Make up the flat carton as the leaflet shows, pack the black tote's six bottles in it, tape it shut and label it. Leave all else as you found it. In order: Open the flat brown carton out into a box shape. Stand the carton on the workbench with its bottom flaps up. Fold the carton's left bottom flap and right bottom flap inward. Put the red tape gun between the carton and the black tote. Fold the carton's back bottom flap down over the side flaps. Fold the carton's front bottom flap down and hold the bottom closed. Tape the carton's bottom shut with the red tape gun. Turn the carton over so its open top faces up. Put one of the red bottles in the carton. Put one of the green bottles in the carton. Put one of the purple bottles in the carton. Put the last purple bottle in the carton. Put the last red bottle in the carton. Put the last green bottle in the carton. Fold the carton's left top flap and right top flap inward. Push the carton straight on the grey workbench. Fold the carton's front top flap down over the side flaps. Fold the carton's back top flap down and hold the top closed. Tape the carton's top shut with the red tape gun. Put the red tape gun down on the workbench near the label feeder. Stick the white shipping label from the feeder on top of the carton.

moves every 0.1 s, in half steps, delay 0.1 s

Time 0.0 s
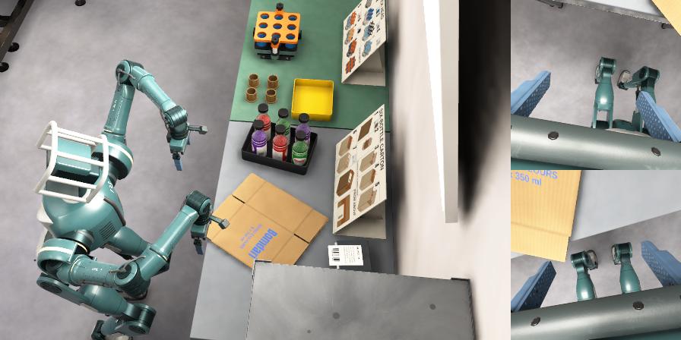C554 R447929491501600500484500401110e401888433 L426917569500600499484499401110e378869627

hold
R500498500 L500498500
R500490500e500490500 L500490500e500490500
R500480500e500480500 L500480500e500480500
R500472500e500470500 L500472500e500470500
R500464500e500464500 L500464500e500464500
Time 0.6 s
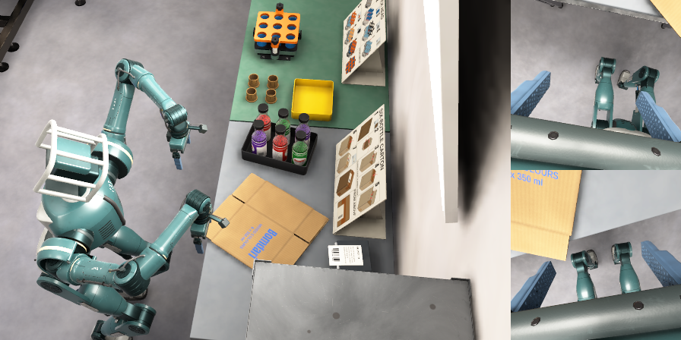C554 R447926491501600500484500401110e401884433 L426914569500600499484499401110e378865627

R500454500e500458502 L500454500e500458500
R500448500e500456502 L500448500e498456498
R500450500e500456502 L500450500e498456498
R500458500e500458500 L500458500e500458500
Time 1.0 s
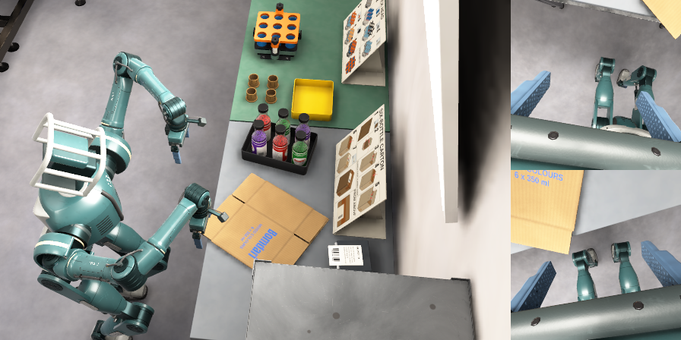C554 R447916491501600500484500401110e401874433 L426904569500600499484499401110e377855626

R500460500e500458500 L500462500e500458500
R500460500e500458500 L500460500e500458500
R500458500e500458500 L500458500e500458500
R500458500e500458500 L500458500e500460500
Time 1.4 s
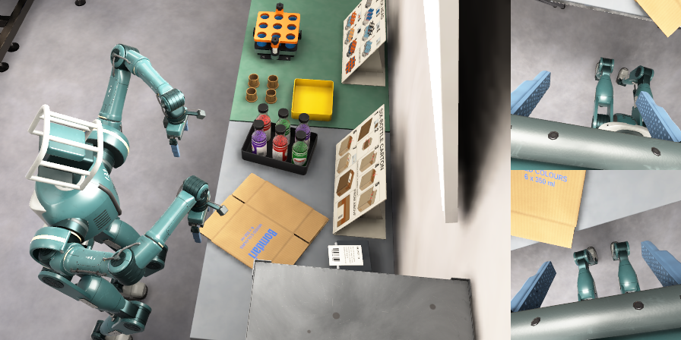C554 R447905491501600500484500401110e401865434 L426893569500600499484499401110e377846626

R500460500e500460500 L500460500e500460500
R500462500e500460500 L500462500e500460500
R500460500e500460500 L500460500e500460500
R500460500e500460500 L500460500e500460500
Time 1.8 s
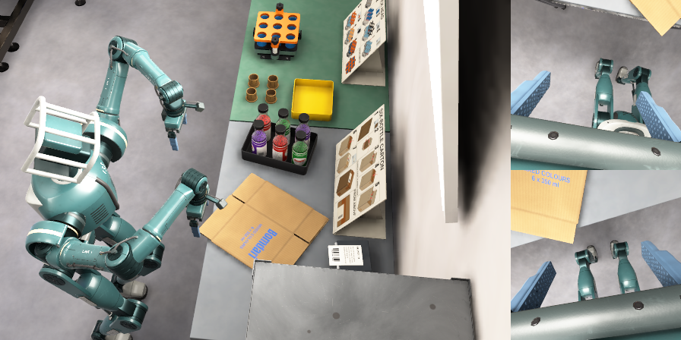C554 R447898491501600500484500401110e401856434 L426886569500600499484499401110e377837626

R500458500e500460500 L500458500e500460500
R500460500e500460500 L500460500e500460500
R500462500e500462500 L500462500e500460500
R500464500e500462498 L500464500e502462500
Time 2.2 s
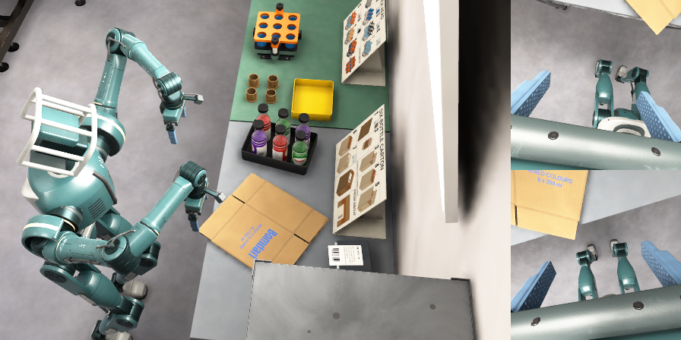C554 R447888491501600500484500401110e401847434 L426876569500600499484499401110e377829626

R500462500e500460498 L500462500e502460500
R500458500e500458500 L500458500e500458500
R500458500e500458500 L500458500e500458500
R500458500e500458500 L500458500e500458500
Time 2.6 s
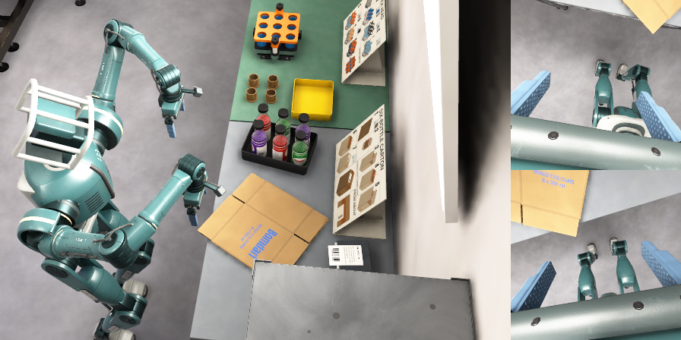C554 R447880491501600500484500401110e401838433 L426868569500600499484499401110e377820627

R500460500e500458500 L500460500e500460500
R500460500e500460500 L500460500e500460500
R500462500e500462500 L500462500e500460500
R500468500e500464498 L500470500e502462502
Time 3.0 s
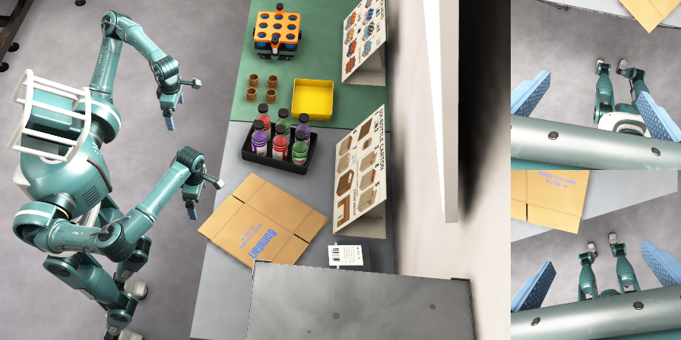C554 R447871491501600500484500401110e401829433 L426859569500600499484499401110e377811627

R500480500e501472496 L500480500e502470502
R500490500e500486498 L500490500
hold
L500498500
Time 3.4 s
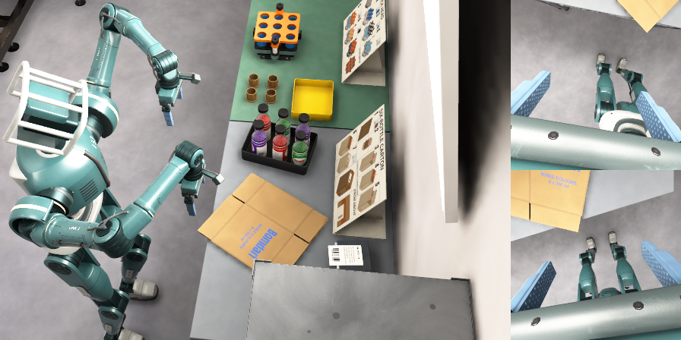C554 R447867491501600500483500401110e402826433 L426856569500600499484499401110e378807627

hold
hold
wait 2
L499500496496498501500
L496502491489496504500
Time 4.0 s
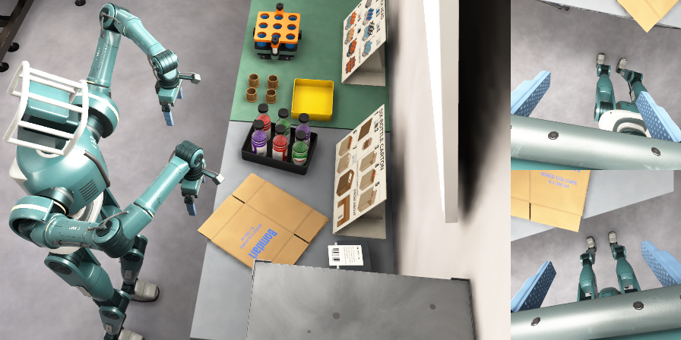C554 R447867491501600500484500401110e402826433 L426855569500600498484498401110e378807627

R500500500 L495504485480494506500e493510513
L495506478472492506500e488514516
L494502472463488508500e485520523
L494498464455486510500e486526528
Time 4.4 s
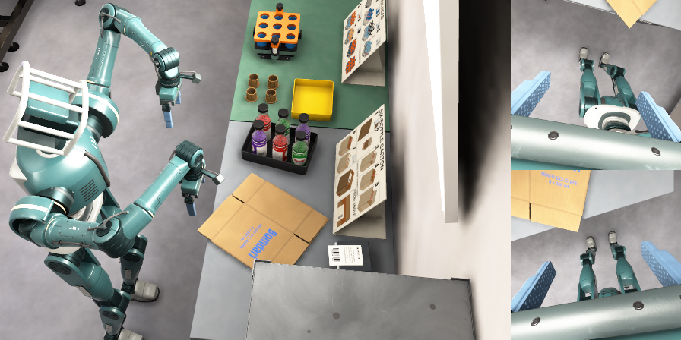C554 R447867491501600500484500401110e402826433 L425856564496597478491478403110e375810631

L497490458448482511500e485532529
L502480455442478514500e484540533
L509466453434472518500e484546535
L516454454428468521500e484550535
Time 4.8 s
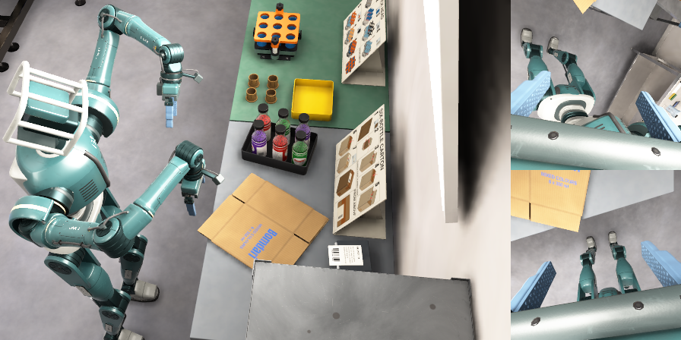C554 R447867491501600500484500401110e401826433 L425852555494578438511439422110e372818638

L529442461423464524500e484558535
L543432475418460527500e488568534
L559426491416456535500e493574533
L574430510415452542500e496578528
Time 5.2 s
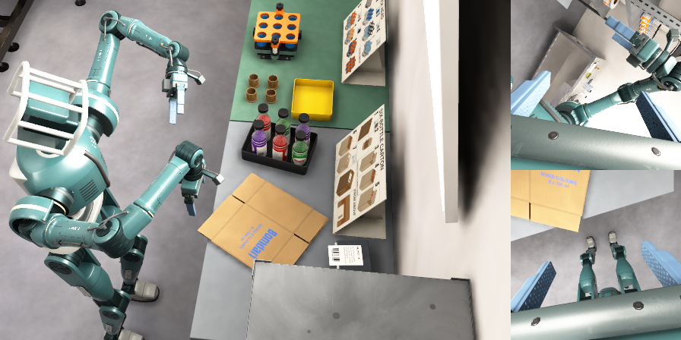C554 R447867491501600500484500401110e401826433 L434838549507528404543413477110e370832645

L588444528417452551500e501584525
L599466543419452558500e509582516
L608500551423454569500e514586511
L608540547431460579500
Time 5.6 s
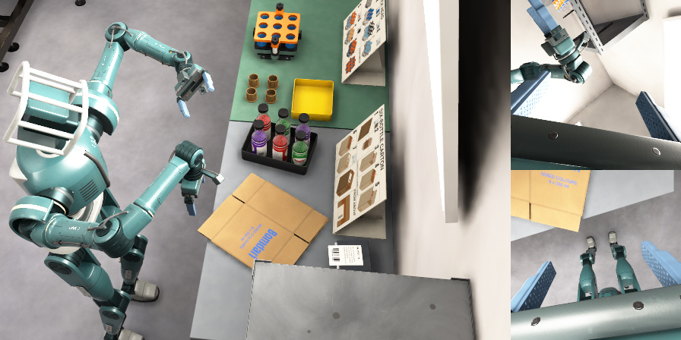C554 R447867491501600500484500401110e401826433 L455831558541480411572447545110e371850649

L605580534435466590500
L593620513442474602500e538588488
L576652482449486609500e544582479
L556676449451494618500e558584468
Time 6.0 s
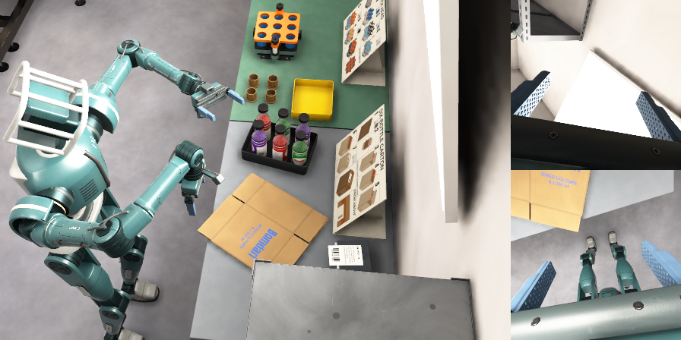C554 R447867491501600500484500401110e401826433 L475855561571488431569530566110e379869647

L534688422454502625500e567582456
L517678407458504624500e571572446
L503666396463504621500e578558437
L495646394470500616500e581542430
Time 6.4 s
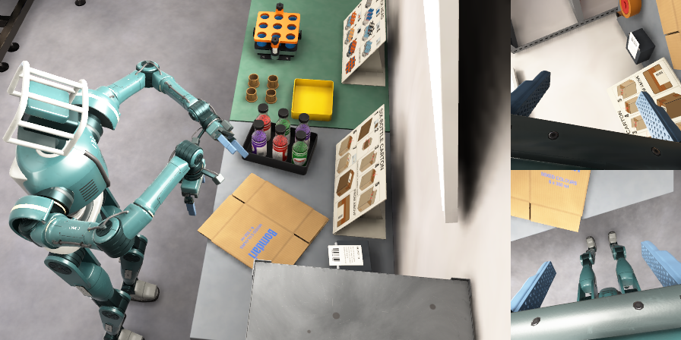C554 R447867491501600500484500401110e402826433 L480895541561529426510590543110e394885635

L492624400480494608500e580526428
L486606407488490600500e576514425
L480590416496488591500e570504424
L476576425504486581500e564494426
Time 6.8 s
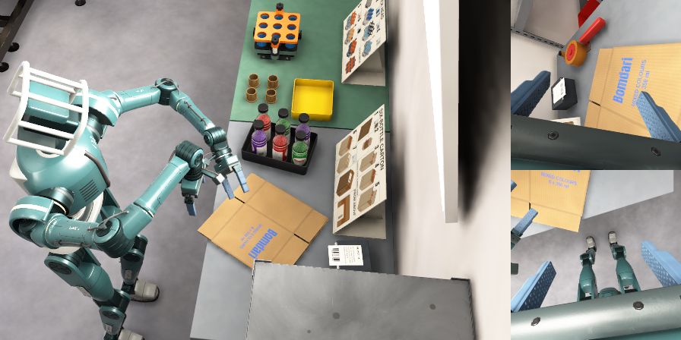C554 R447867491501600500484500401110e401826433 L477919519531557424440574531110e411889618

L474562435511486570500e557486429
L471550444515486563500e550482431
L473540455519486553500e543478436
L475532464521486546500e535476442
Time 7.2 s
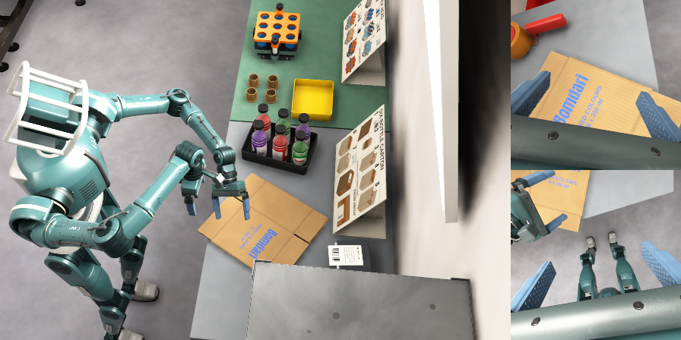C554 R447867491501600500484500401110e401826433 L471931507507574433410533528110e422886604

L479524473520486537500e530478447
L484516480518486529500e521480460
L487512485517488524500e519480463
L492508492515492518500e512484472
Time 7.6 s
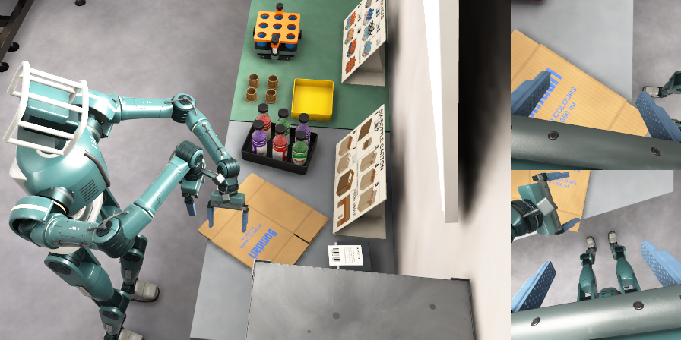C554 R447867491501600500484500401110e402826433 L467935502494583444402507521110e427881593

L495506495510494512500e509488479
L497502495505496507500
hold
hold
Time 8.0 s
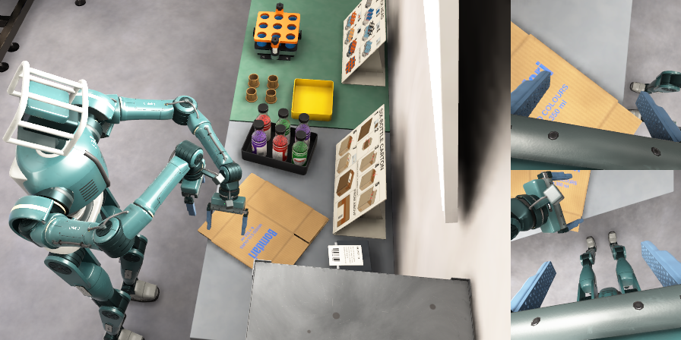C554 R447867491501600500484500401110e402826433 L466936501490585448402500518110e428879590

R494526507494488499460 L500500500500500498460
R487554513489476495460 L500500500500500498460
R483578523485466495460 L500500502500500500460
R480590526483460494460 L500500500500500500460
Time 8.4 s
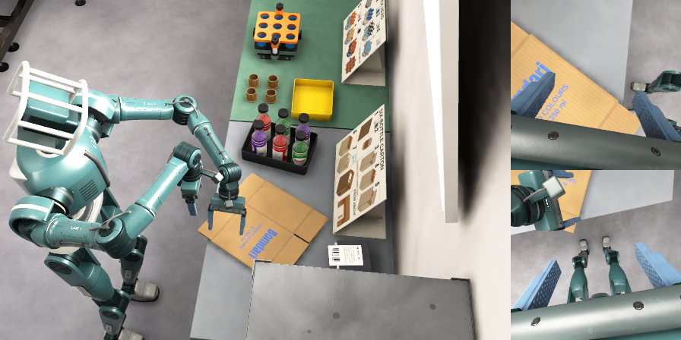C554 R445877494504600493499493400087e404829434 L466936501491585448402500518091e428879591

R477598528481456494460 L500500500500500500460
R477598528479456493460e520526531 L500500500500500500460
R477598530479456491463e519522541 L500500500500500500460
R477598530481456492500 L500500500500500500460
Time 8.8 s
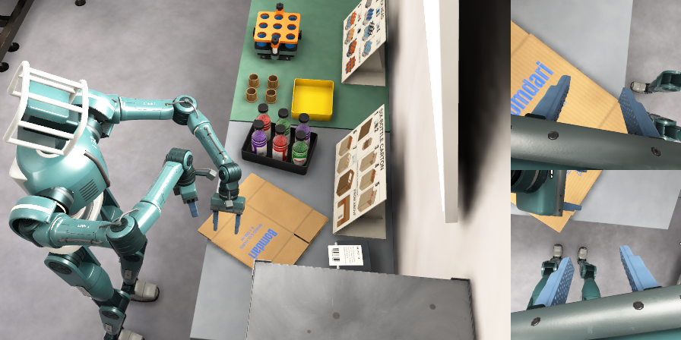C554 R440899501514597480531477408051e408835441 L466936501491585448402500518055e428879591

R477596530481456494500 L500500500500500500460
R477598530481456494500 L500500500500500500460
R479596530481456494500 L500500500500500500464
R481588529483460494500
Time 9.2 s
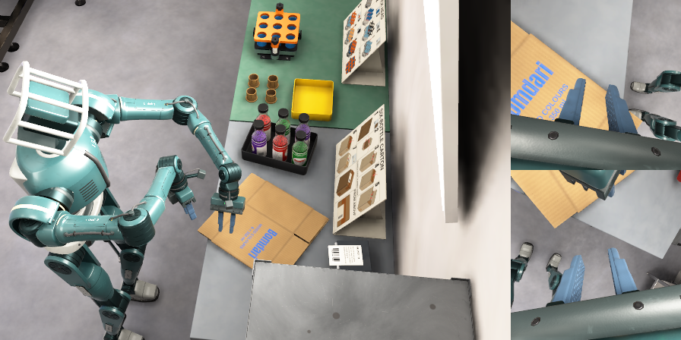C554 R436920507526592473557462427032e412843453 L466936501491585448402500518019e428879591

R485572523485466495500
R488548516491476496500
R494526509495488497500
hold
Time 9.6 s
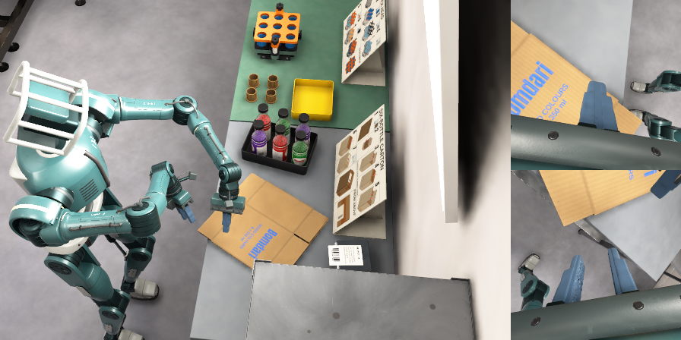C554 R433932511535589470568454443032e414848461 L466936501491585448402500518000e428879591

R500500500
hold
hold
B505505503
B512513508
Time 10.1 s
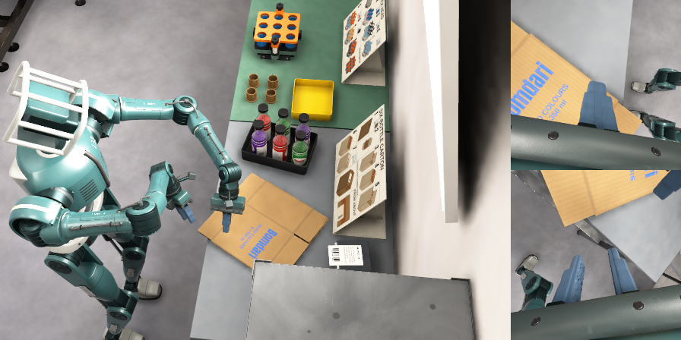C554 R434932511535589471568454443032e415848462 L466936501491585448402500517000e429879591

B519521513
B523526516
B522526515
B518522512
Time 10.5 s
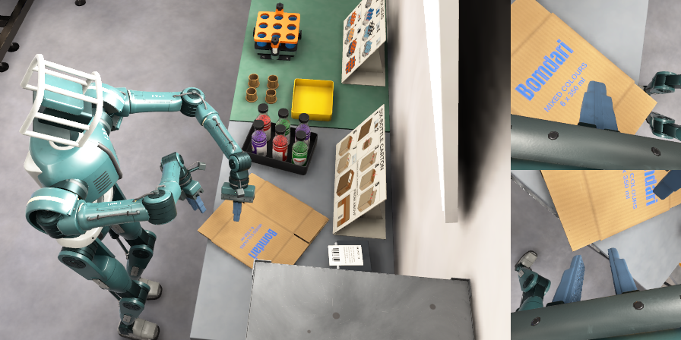C554 R445932525536589472570454446032e427848474 L478936516493585448401500513000e436879604

B512513508
hold
hold
hold
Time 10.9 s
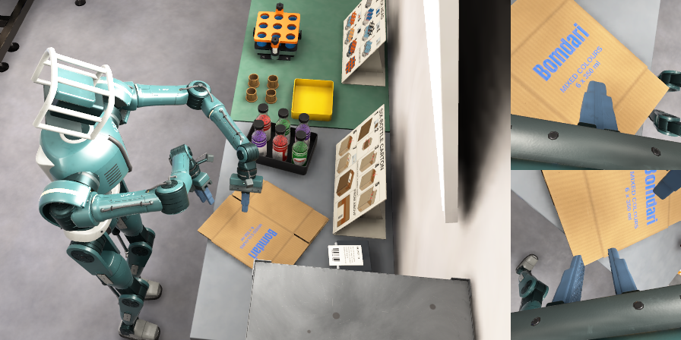C554 R448932529537589472571454447032e432848478 L481936521494585447401500512000e439879608

hold
hold
hold
hold
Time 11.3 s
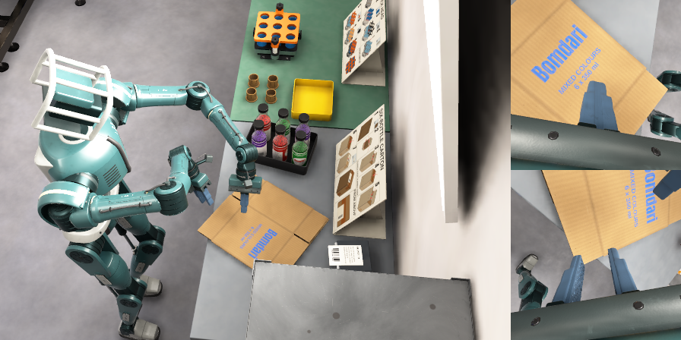C554 R448932529537589472571454447032e431848478 L481936521494585447401500512000e438879608

hold
hold
R508522512 L502520500
R516548522 L502540500
R523570534 L503560503
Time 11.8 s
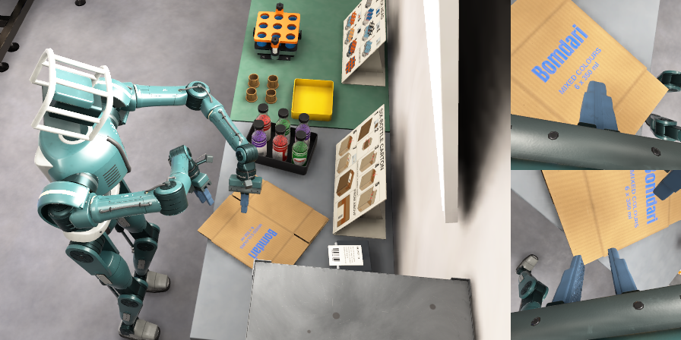C554 R449935531537589473571454447032e432852481 L481939521494585448401500512000e438882607

R528580541500498500500e495574540 L505568503e494518492
R524576538e491590529 L505566503e493530484
R520566531e488586518 L506554501e491534484
R514552522e489564514 L500548500e491526486
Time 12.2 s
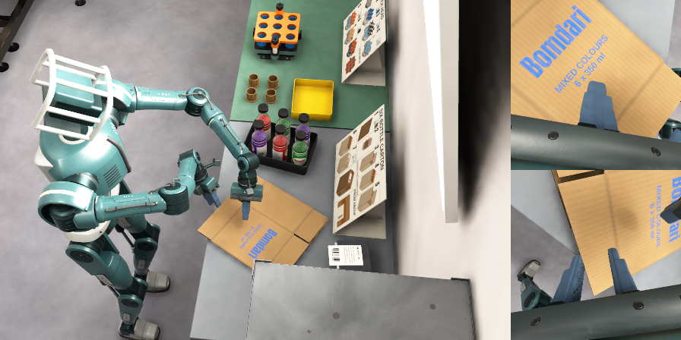C554 R455952538536589472572454447032e430870488 L482952521494585447401500512000e437888604

R508540512e490548506 L502540500e495518487
R505532505e490542498 L500534498e495516487
R502528500 L499532496e495516487
R500516500 L501518496e498508491
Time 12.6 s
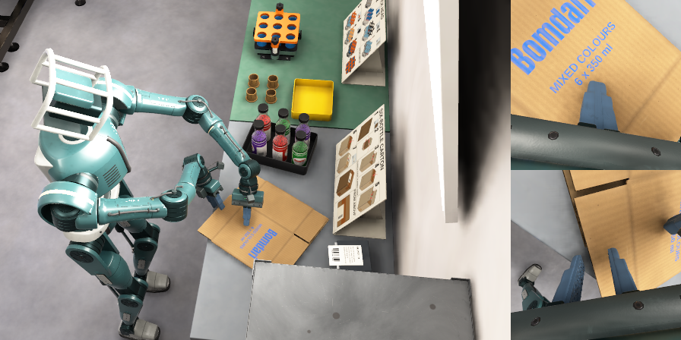C554 R456960541536589472572454447032e428878489 L482960521494585447401500512000e436891601

hold
hold
hold
R490504488
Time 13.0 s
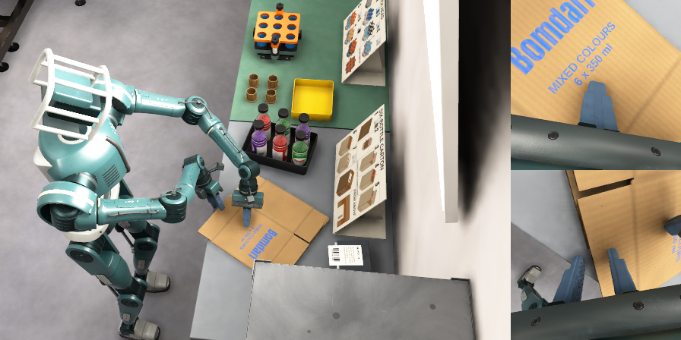C554 R456960541537589472571454447031e428878489 L482961521494585447401501512000e436891601

R481498473
R473498457
R472498451
R477502458
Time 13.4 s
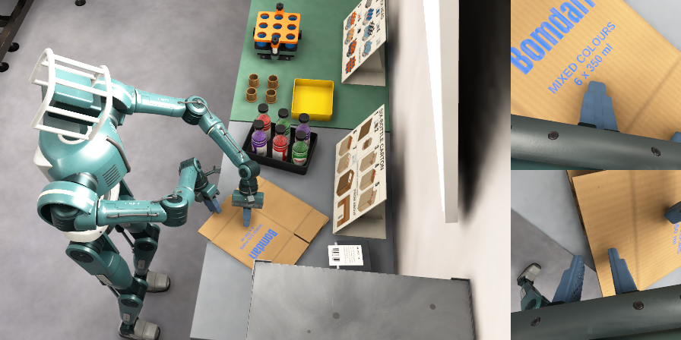C554 R452960534537589473571454447032e430876482 L482961521494585447401500512000e436891601

R489502469
R502502480
R511500486
R512496490498500498500
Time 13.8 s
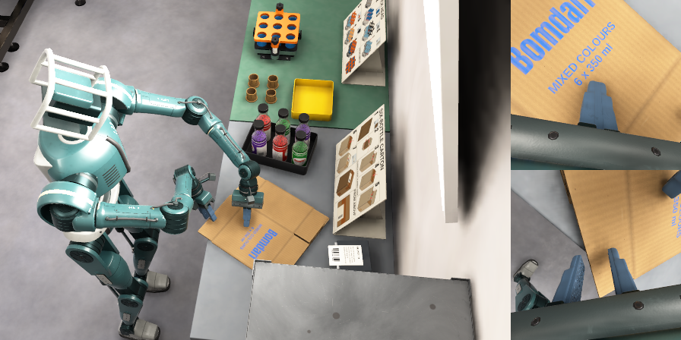C554 R450960528537589473571454447032e430875477 L482961521494585447401500512000e436891601

R510490494495500493500
R510482494490500488500
R512476494487500483500
R514470493486500480500 L496516501502500502500
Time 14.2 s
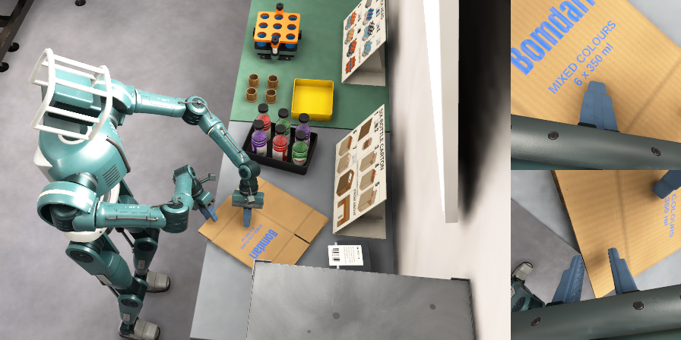C554 R451957527544584468568446450032e431873480 L483960521495585447401501512000e436891601

R519464490486500480500
R523462487489500485500 L493518503502500502500
R529464482
R533470479497502495500
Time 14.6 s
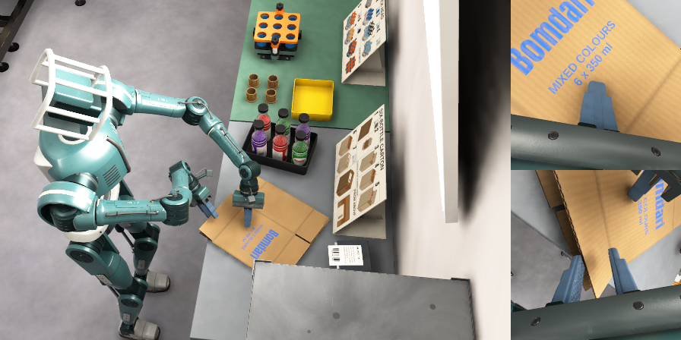C554 R453949526550578463563437454033e431869481 L483960520495584446401501511000e436892601

R536474477
R533478479e503486476
R526486483
R507502495
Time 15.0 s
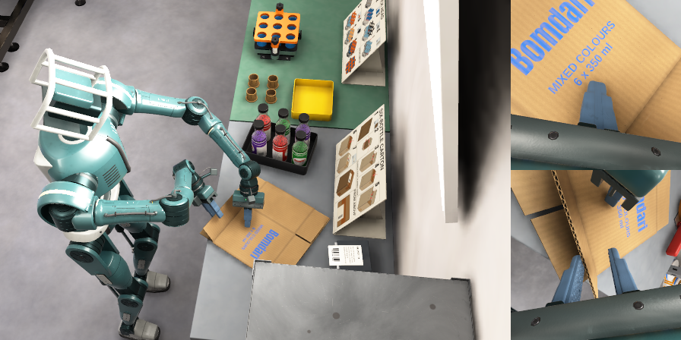C554 R458945522551577462562437454032e432866477 L483960520495584446401502511000e436892601

R492516506
R497530503
R512538492
R520538486
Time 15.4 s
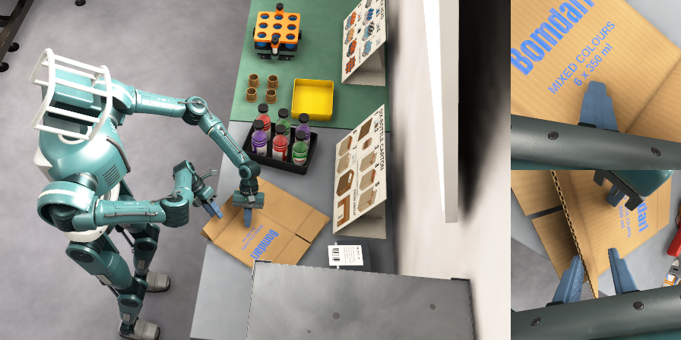C554 R457949523551577462562436454032e431869479 L483960520495584446401501511000e436892601

R522534484500500500487
R512526492
R500518500500500498478
R495512505
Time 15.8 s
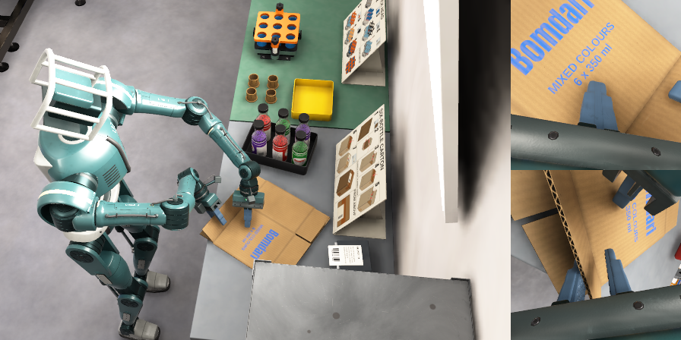C554 R460956521551577462562436454015e431872479 L483960520495584446401501511000e436892601

R493510505
R497508503
R497506503
hold
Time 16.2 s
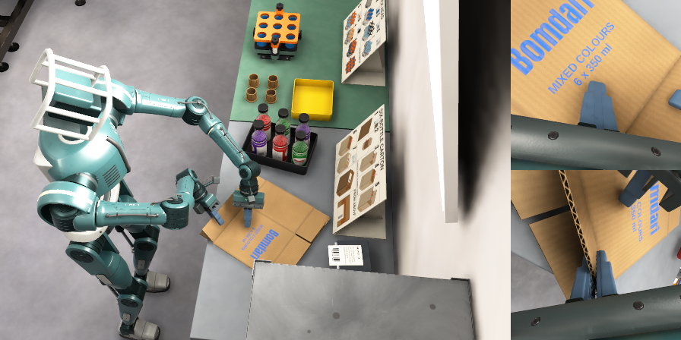C554 R459957521553576462561435454004e430873481 L483960520495584446401502511000e436892601

hold
hold
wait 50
L488492516
L484464527503500503500
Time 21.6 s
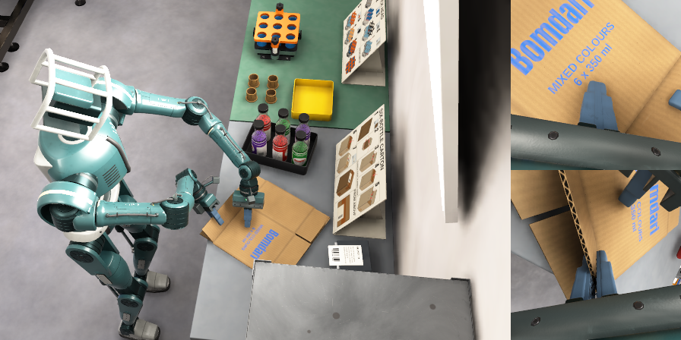C554 R459957522553576461560435454004e430873481 L482960522494585447401500511000e435891602

L484430535499496496500
R498504500501498504500 L474416543499490487500
R499498485499492504500 L461422545497482479500e473450603
R499490467500486502500 L450432542494476472500
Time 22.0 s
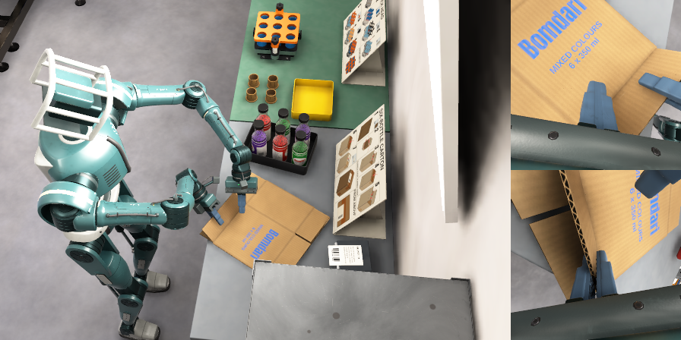C554 R459957520553576462562435456004e431872479 L477944530507584446401510503000e432882621

R503490458500482500500 L439446534492474470500e456464586
R506494456500480498495 L433454524493474468500
R508496457499478496500 L433462516491474465500
R508500455497478493500 L434474510489474465500e441560536
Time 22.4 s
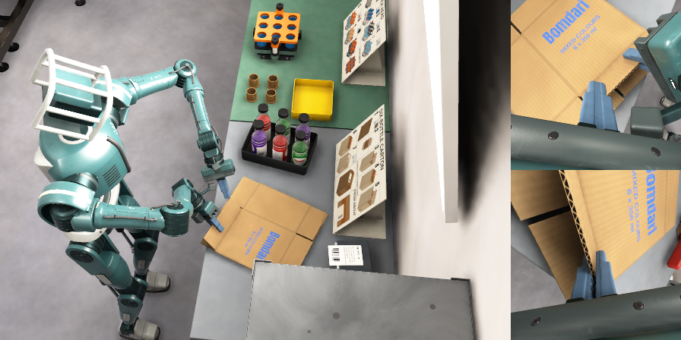C554 R460955511560574470566433466003e432867469 L463933536538576446408534483000e422879637

R508502455497480493500 L435482508487472464500e432588522
R506502454497480493500 L439490509489470465500e429596507
R507500450497480493500 L438496511490470463500e427592496
R507502450497480493500e491492447 L436502510488470462500
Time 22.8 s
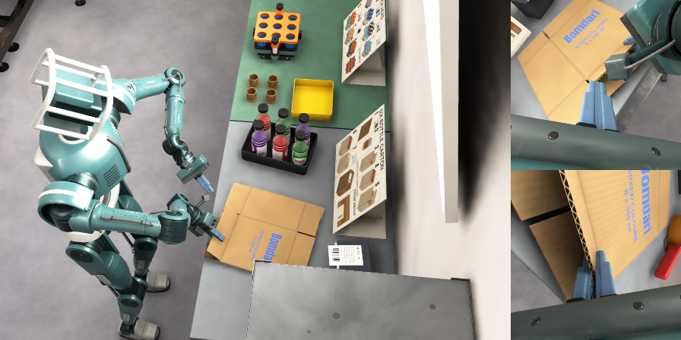C554 R461955501568570479567428479003e431863460 L448931539567557452426555462000e407898640

R506504454497480495500e487504440 L446504512489476469500
R506510454498480498500e483506437 L457506511491482475500
R509512461500484498500e487498456 L478504507497488485500
R510512472500488500500e499478494
